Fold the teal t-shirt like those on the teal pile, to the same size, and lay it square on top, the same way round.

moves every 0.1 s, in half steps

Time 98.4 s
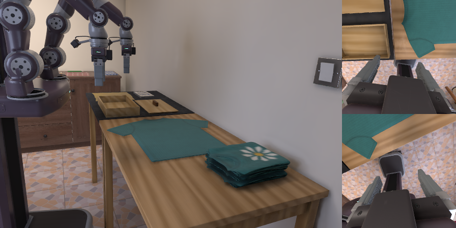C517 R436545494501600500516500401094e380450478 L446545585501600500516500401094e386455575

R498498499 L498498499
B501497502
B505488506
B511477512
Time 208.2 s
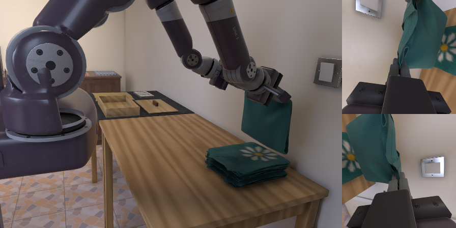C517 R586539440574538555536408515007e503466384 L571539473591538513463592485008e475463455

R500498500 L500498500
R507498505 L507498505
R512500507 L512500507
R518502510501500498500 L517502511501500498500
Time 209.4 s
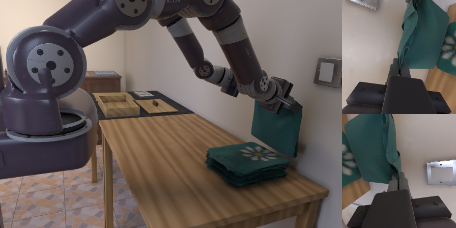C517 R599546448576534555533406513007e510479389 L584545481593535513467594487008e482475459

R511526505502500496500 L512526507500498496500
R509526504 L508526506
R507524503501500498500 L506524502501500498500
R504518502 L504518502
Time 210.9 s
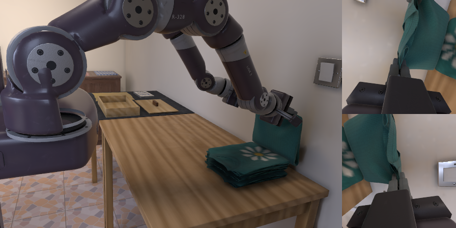C517 R601555448577532556530406512007e513488390 L586554482594532514470594488008e486484461

R480512491501500498500 L480512491
R476514490 L478514491501500498500
R474516489501500498500 L474518489501500498500
R472516488502500496500 L471516488501500498500
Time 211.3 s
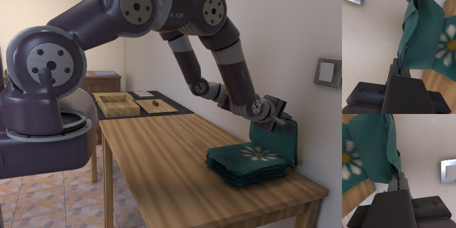C517 R596558446577530556529405512007e513488390 L581558480594530514471595488008e486484460

R469516487 L469516487501500498500
R468516489 L469516487
R468516489501500498500 L469518487501500498500
R469518487 L469518487
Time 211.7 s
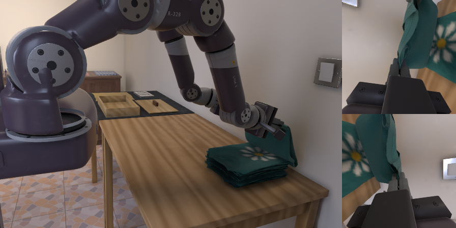C517 R590562444578529556528405511007e512488391 L575561477595529514472595489008e486484460

R471518488501500498500 L471520488501500498500
R472518488 L472518488
R474518489501500498500 L474518489
R476516490 L476518490501500498500
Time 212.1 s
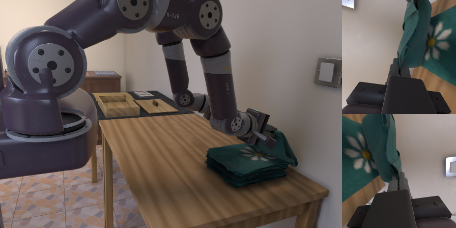C517 R583567441578528556526404511007e511490391 L568566474595528514473596489008e487486459

R478514491 L477514493
R481512494 L481512494
R488506497501500498500 L489506495
hold
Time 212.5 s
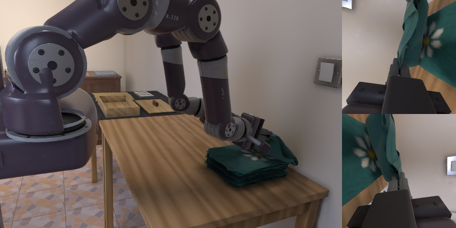C517 R580569440578527556526404510007e511491392 L565569473595528514474596489008e487488459

hold
hold
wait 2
R491506496 L491504496501500498500
R485514494501500498500 L485514494
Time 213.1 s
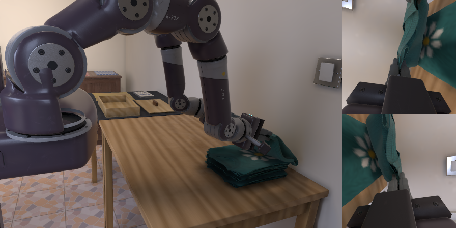C517 R580570440578527556526404510007e511492392 L565569473595527515474596490008e487488459

R480518491 L482520492502500496500
R478522491502500496500 L478520491
R478524491 L475524492502500496500
R476526490502500496500 L475528492
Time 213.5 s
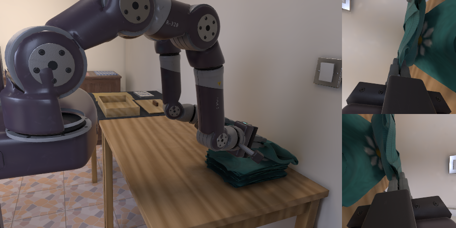C517 R576575438579525556524403510007e511496392 L560575471596525515476597491008e488493459

R476528490502500496500 L476528490502500496500
R476528490502500496500 L476530490502500496500
R476530490502500496500 L478530491502500496500
R478530491502500496500 L478530491502500496500
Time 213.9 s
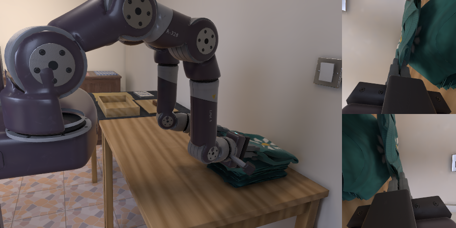C517 R571582436579523557521403509007e510503393 L556582469596523515478597492008e490501458

R478528491502500494500 L478528491500500496500
R480524491 L478526491500502494500
R481520494502500496500 L482520492
R481516494502500496500 L483516493502500496500
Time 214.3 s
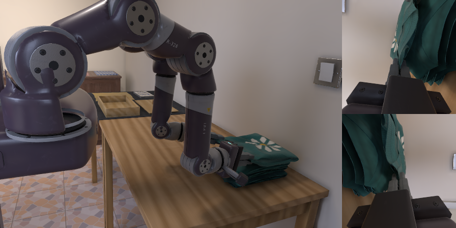C517 R567588434580519557519402508007e510509394 L552587468597519514482598492008e490508458

R483514493502500496500 L485516494
R490510493502500496500 L487510495502500496500
R493506495 L493504497
R496500498 L496500498
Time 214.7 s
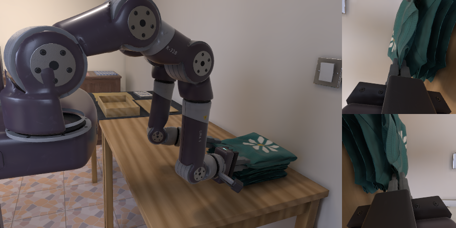C517 R564591433580517557516402507007e510513394 L549590467597517515484598493008e490512457

hold
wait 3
L500498500
R501498498
hold
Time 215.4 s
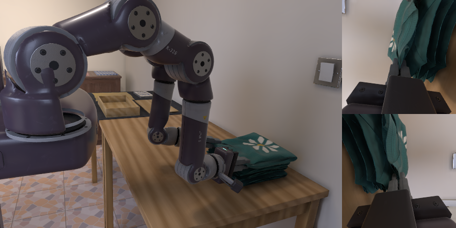C517 R564591433580517557516402507007e510513394 L549590467597517515484598493008e490512457

hold
hold
R496498498 L497498497
R495498496 L496498494
R492500492 L492498492
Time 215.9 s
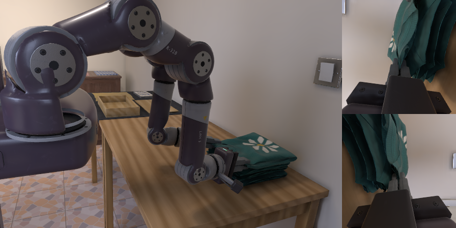C517 R564591433580517557516402507007e510513394 L549590466597517515484598493008e490512457

R491500490 L492500492
R492500492 L492500492
R493500495 L494500493
hold
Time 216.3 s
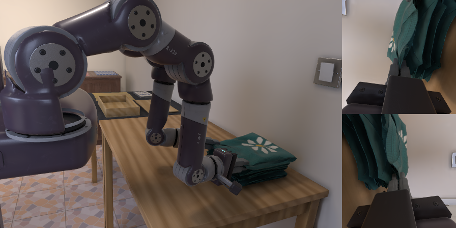C517 R563591432580517557516402507007e510514394 L548591465597517515484598493008e490512456

hold
hold
R498496499 L498494499
R498492499500500500512 L498492499500500500511
R498490499 L498492499
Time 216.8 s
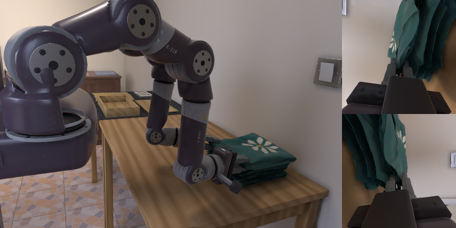C517 R563590432580517557516402507019e510513394 L548590465597517515484598493019e490512456

R497496497499500502508 L498492499500500500507
hold
R494500498 L494498498
R485500494 L485498494
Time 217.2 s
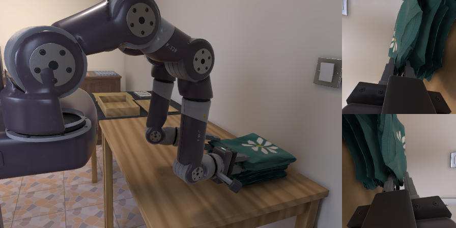C517 R562590431580517557516402507026e510512394 L547590464597518515483598493026e490511456

R476498490499500502500 L476496490499500502500
R469500487498500504500 L472496488
R467500486498500504503 L471498488499500502503
R469500487 L471498488
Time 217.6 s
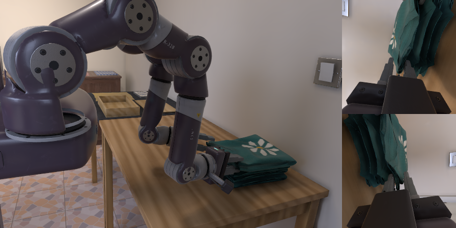C517 R557590429580519557518402507026e508511394 L542589462597519515482598492029e490510454

R471500488498500504500 L472496488499500502500
R471500488498500506500 L472498488498500504500
R471500488 L471498488498500504500
R471500488498500504500 L472496488
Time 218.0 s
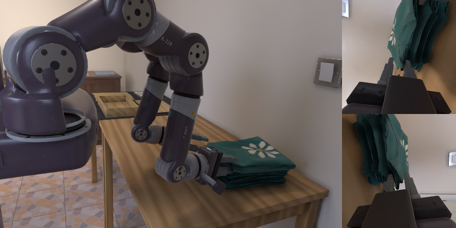C517 R551589427580521557520402508029e506509395 L536589460596522515479597491029e490509453

R471498488498500504500 L474496489499500502500
R474498489498500504500 L476498490498500504500
R478498491498500504500 L480498491
R487498495 L487498495e504502500
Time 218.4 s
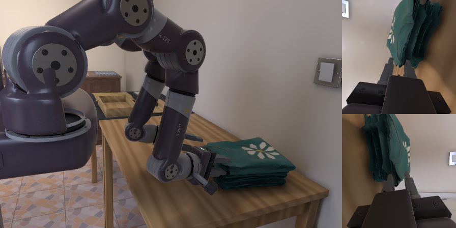C517 R545589424579524556523403510029e505508395 L530589457596524514477597491029e489508451

Le506502500
hold
hold
R492490499494500498500 L494494500502500501503
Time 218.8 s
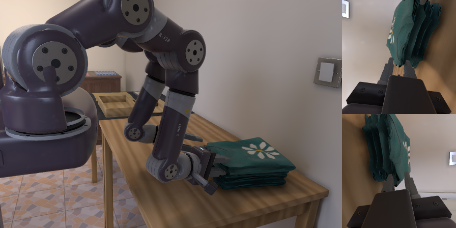C517 R545589424579524556522403510029e505508395 L530589457596524514477597491029e490509451

R484486496487498499493 L489492500501500503504
R479492493487498505500 L487492499500500504500
R475500492487500514494 L487492499502500505500
R473506493488500519500 L487492501502500505500
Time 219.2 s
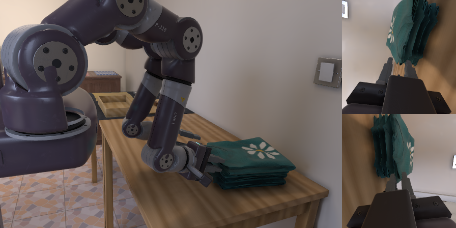C517 R541588423577533554527406519017e503502397 L528587457595527515474596492033e490506451

R472510495488500519494 L485490500502500505504
R476516496486500518500 L485490500502502505500
R479520498485500520497 L485490500502502505500
R481528499486500522500 L486488503502500505500
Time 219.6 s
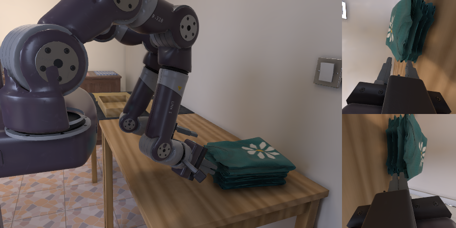C517 R536593422570551549542414530005e501496398 L525585458594531514469595494037e489502452

R483534499484500522495 L486488503501500507504
R487534501484500522500 L488486503501500507500
R491530501487500521500 L488486503501500507500
R495528502489500517500 L487486505499498508500
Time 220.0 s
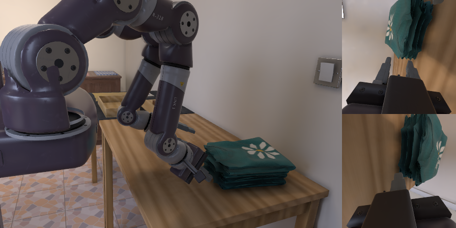C517 R534600422561566543554425538000e500494400 L522583459592537515464593494041e488497453

R497528501489500515500 L487486505499498508505
R501526503490500513500 L487486505499498508500
R501522503493500512500 L486486507498496510500
R503514503493500510500 L486486507498496510500
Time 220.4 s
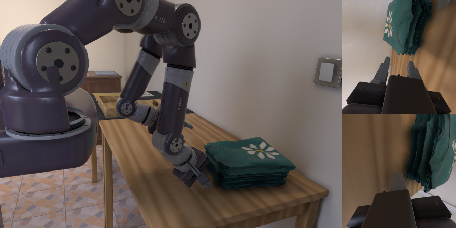C517 R534606423554575538561434543000e502495400 L519580460589543516457590492046e486490454

R506506502495500507500 L486486507498498510505
R508502501497500503500 L486484507498498510500
R514502504499500502500 L488484508498496510500
R516500504 L487486510499496508500
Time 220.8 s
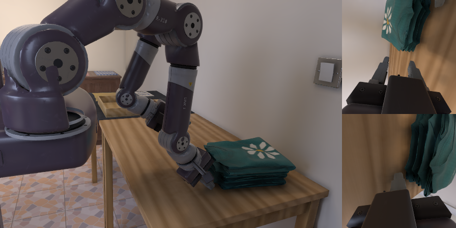C517 R537607424552577537563436544000e503494400 L516577462585550517451587489051e483482455

R516500503 L487486510499498508504
R516498503 L490486509499498508500
R516498503 L490486509499498508500
R514498502 L490486509499498508500
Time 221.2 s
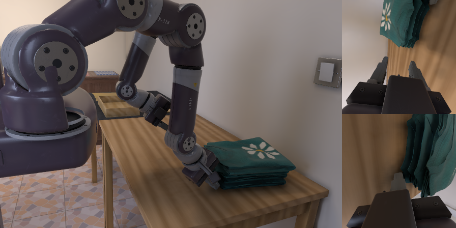C517 R541607425552577537563436544000e504495399 L514574465581555518446583488055e480476457

R513498499 L490486509499498508504
R513498499 L492488510499498508500
R515498500 L492488510499498508500e477474503
R518498499 L494488508498498506500e478476501
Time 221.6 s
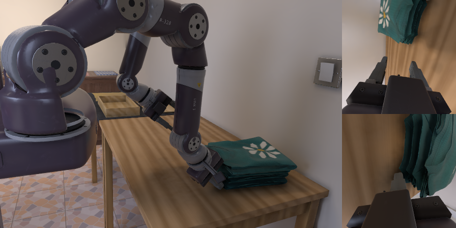C517 R544607425552577537563436544000e506495398 L512572467577560519441580486059e476469458

R516500498 L495490507498498504500e482480501
L497494503e489488500
R503500499
L498498499499500502500
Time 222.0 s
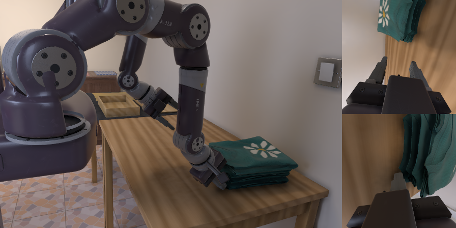C517 R545607425552577537563436544000e507495396 L512571468577562519440579485059e473467458

hold
hold
R503500499
R509500499
R513500501
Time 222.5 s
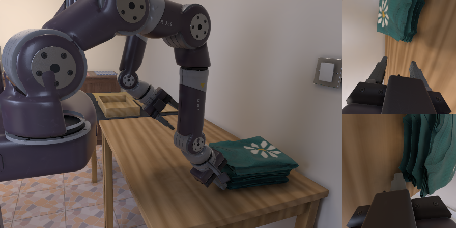C517 R546607425552577537563436544000e507495396 L512571468576562518440578485059e473466458

R514500502
R515500500
R517500501
R515500500
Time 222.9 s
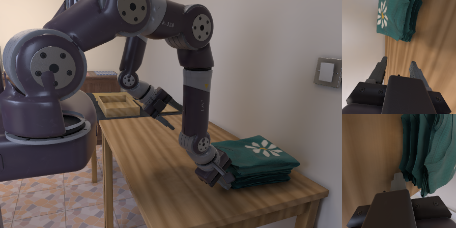C517 R550607425552577537563436544000e508496395 L512571468576562518440578485059e473466458

R515500500
R515500500
R515498500
R512500498
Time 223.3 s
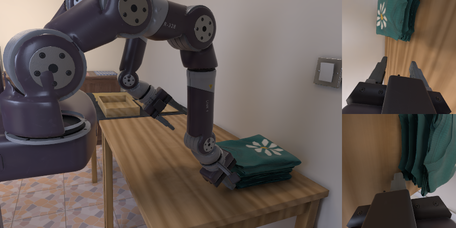C517 R553607425552577537563436544000e509496394 L512571468576562518440578485059e473466458

R509500499
hold
hold
hold
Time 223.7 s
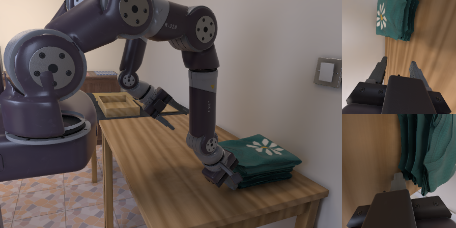C517 R554607425552577537563436544000e510496394 L512571468576562518440578485059e473466458

R494498498 L498498499500500500507
R490496493 L498498499500500500512
R486492492
R483488489500500500510 L498498499501500498506
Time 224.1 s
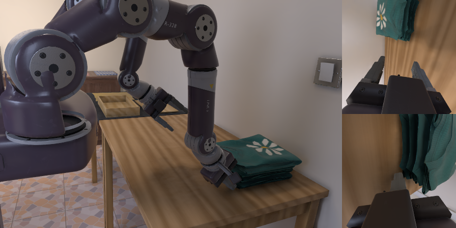C517 R553607424552577537563436544000e509495394 L512571468576562518440578485071e473466458

R480484485501500498507
R479478483501502498516 L498500499500500500506
R479468478502502496500
R477458473505502493518 L498498499500500500505
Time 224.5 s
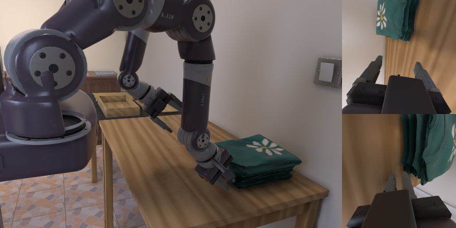C517 R548602420554576537562435543019e508490392 L512571468576562518440579485083e473467459

R478448469505504493500
R479444467505504493518 L496498498502500501506
R482444466506504492500
R482444466506504492517
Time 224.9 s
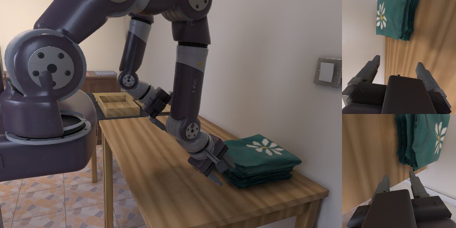C517 R544590413559571538559429539052e504481388 L512571468576562519440578485094e473467458

R483444469506504492500
R484446471504504491515
R486448472504504491500
R487452475506504492510
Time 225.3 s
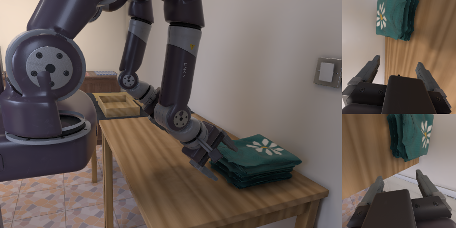C517 R540580407564566539556425535084e500472382 L512571468576562519440578485094e473467458

R490458478505504493500
R492466484502504494500
R496480490502502496500
hold
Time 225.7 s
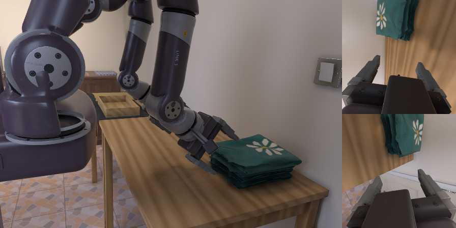C517 R538571403568562539554422531094e497467379 L512571468576562519440578485094e473467458

hold
hold
hold
hold
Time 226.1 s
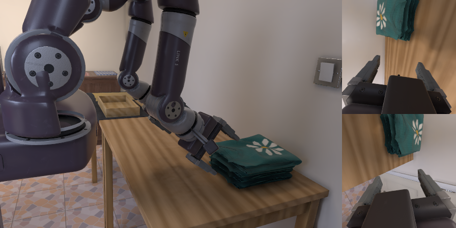C517 R539571403568562539553421531094e497467379 L512571468576562519440578485094e473467458

hold
hold
hold
hold
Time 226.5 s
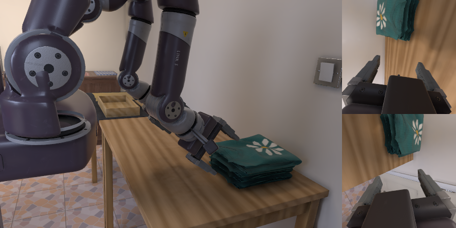C517 R539571403568562539553421531094e497467379 L512571468576562519440578485094e473466458

done
